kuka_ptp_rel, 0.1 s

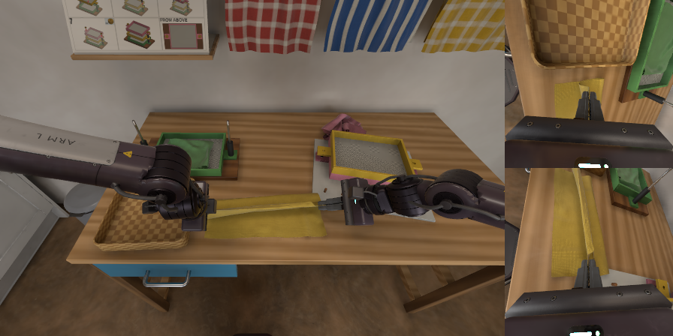R joints 99 78 -122 117 -27 8 -152, 477 -200 71, 36 59 -72, 89 0 45, 2. L joints 113 34 -126 125 -58 -24 84, 462 128 73, 46 -1 -89, 89 0 46, 2. Torso joints 684. Base. Head 0 47. Camera 135 -1 594, 68 0 -73, 0 -100 0

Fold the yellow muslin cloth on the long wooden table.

R: PTP_REL {A1 -1.10, A2 0.92, A3 -0.80, A4 1.00, A5 1.93, A6 -1.69, A7 -2.00}
R: GRIP(0.0)
L: PTP_REL {A1 -1.43, A2 -0.08, A3 -0.48, A4 0.92, A5 0.42, A6 -3.36, A7 0.62}
L: GRIP(0.0)
